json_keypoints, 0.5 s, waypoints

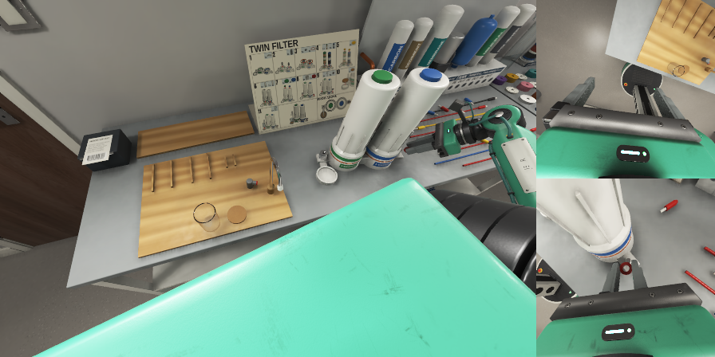R 328 -669 61, 50 41 -77, 62 -78 -1, 22. L 403 298 384, 0 0 -100, 0 -100 0, 110. Base. Head -25 57. Camera 115 -31 582, 49 -24 -84, -43 -90 0
{"right": {"points": [267.7, -717.6, 152.8, 314.5, -652.4, 61.1, 340.8, -685.3, 60.8]}, "left": {"points": [402.7, 297.5, 504.5, 402.6, 232.6, 384.4, 402.4, 362.6, 384.5]}, "base": [0.0, 0.0, 0.000], "head": [-0.444, 0.989]}

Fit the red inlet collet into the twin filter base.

{"right": {"points": [267.7, -715.8, 151.6, 321.3, -659.4, 59.8, 333.8, -675.0, 59.6]}, "left": {"points": [402.8, 297.5, 504.5, 402.7, 232.4, 384.6, 402.5, 362.4, 384.5]}, "head": [-0.443, 0.988]}
